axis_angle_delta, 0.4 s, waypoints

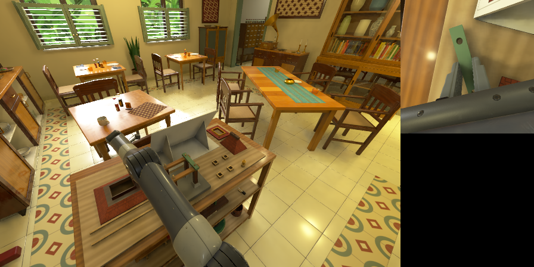R 778 2 41, 18 -32 -93, -86 -50 0, 19. Base. Camera 13 102 719, 65 -48 -59, -59 -80 0

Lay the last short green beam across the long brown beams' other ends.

position: -10.2 0.8 11.0; rotation: -0.01 0.01 1.00 21.5; gripper: 0.0
base: 0.0 0.0 0.0
